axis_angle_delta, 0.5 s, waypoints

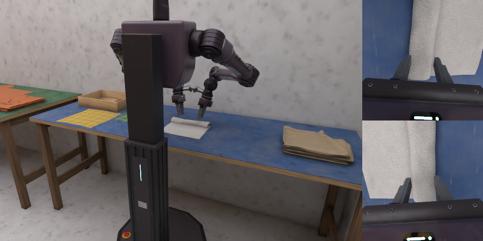R 423 -65 67, -17 23 -96, 98 0 -18, 45. L 427 70 68, -18 -23 -96, -98 0 19, 45. Base. Camera -960 -540 576, 86 38 -35, 40 -92 0

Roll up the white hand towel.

right position: 1.3 0.0 -3.6; rotation: 0.07 1.00 -0.03 12.4
left position: 1.5 0.0 -3.6; rotation: -0.05 1.00 0.03 12.4
base: 0.0 0.0 0.0
